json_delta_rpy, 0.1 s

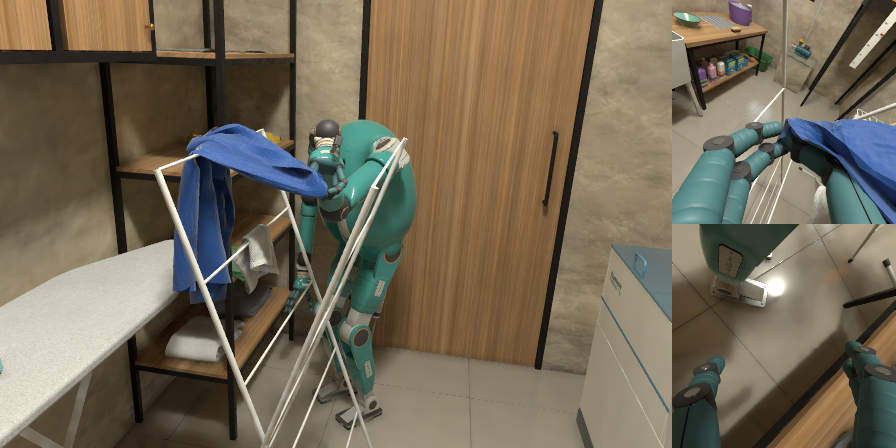R 95 -287 372, 25 29 -92, 94 17 31, 126, tips 0 -75 146, 12 74 147, -12 74 147. L 533 614 1194, 47 73 -49, 88 -37 29, 0, tips 0 4 144, 12 -9 143, -12 1 145. Camera 1199 1684 1522, -52 -80 -31, -84 54 3

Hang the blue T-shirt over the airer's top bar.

{"left": {"position": {"x": 2.9, "y": -3.0, "z": -18.6}, "rotation": {"roll": -2.4, "pitch": 1.2, "yaw": 0.3}}}
